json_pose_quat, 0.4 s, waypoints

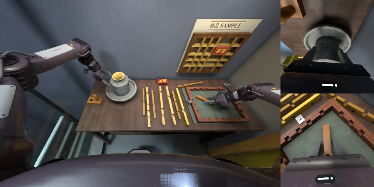R 512 -504 27, 33 47 -82, 82 -58 -1, 38. L 619 221 123, -6 -47 -88, 99 -12 0, 76. Base. Head 0 53. Camera 131 -2 619, 60 0 -80, 0 -100 0
{"right": {"position": [0.512, -0.504, 0.027], "rotation": [0.140, -0.848, -0.437, -0.265], "gripper": 0.038}, "left": {"position": [0.619, 0.221, 0.123], "rotation": [0.163, 0.726, 0.643, -0.183], "gripper": 0.076}, "base": [0.000, 0.000, 0.000], "head": [-0.001, 0.919]}

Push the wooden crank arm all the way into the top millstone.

{"right": {"position": [0.512, -0.504, 0.028], "rotation": [0.141, -0.846, -0.440, -0.266], "gripper": 0.000}, "base": [0.000, -0.001, 0.000]}
